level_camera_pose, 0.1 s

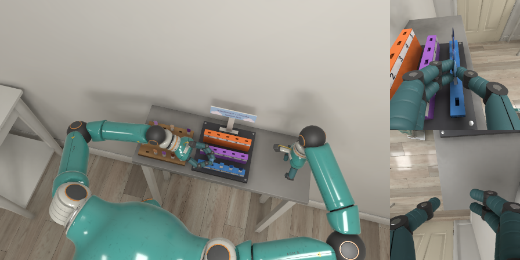R 351 1019 388, 0 100 1, 24 -1 97, 44, tips 0 -31 145, 12 30 146, -12 31 147. L 80 1113 449, 86 47 -22, -31 12 -94, 1, tips 0 9 146, 12 -9 147, -12 -9 147. Base. Camera 1198, 2 89 46, 100 -2 0
R588755347500600501524499597044t500500500i500500500m500500500 L520778362586547478469512406001t500500500i500500500m500500500 B500500500

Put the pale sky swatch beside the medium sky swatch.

R588755347500600501524499597045 L521779362586547478470512405000t500495497i500505498m500504499
